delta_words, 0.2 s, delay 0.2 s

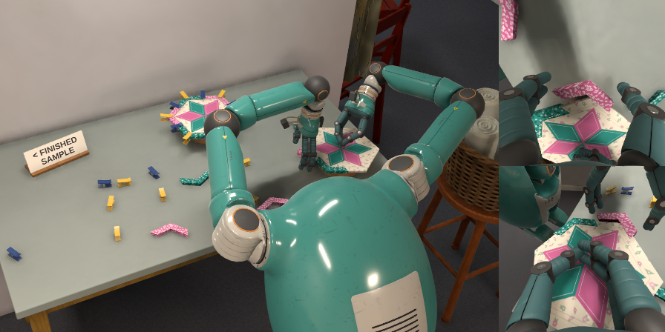R 340 1283 1555, -45 57 -69, -78 13 61, 0, tips 0 -6 145, 12 2 146, -12 2 146. L 216 1311 1523, -9 100 0, -19 -1 98, 103, tips 0 63 145, 12 -53 147, -12 -61 147. Base. Camera 2182, 3 67 74, 100 -5 0

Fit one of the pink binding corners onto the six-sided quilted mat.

R right 2 down 11 away 1t500501499i500500499m500500500 L left 29 away 28 tipaway 0 close 1t500500500i500500500m500500500 B500500500
